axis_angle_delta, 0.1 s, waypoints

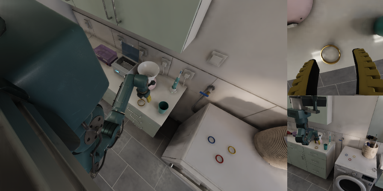R -61 338 959, 0 12 -99, 100 2 0, 66. Base. Camera 159 51 1640, -30 38 -87, 78 62 0

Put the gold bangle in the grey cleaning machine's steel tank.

position: -2.1 -1.2 -4.4; rotation: -1.00 -0.04 0.04 6.9; gripper: 8.5
base: 0.0 0.0 0.0
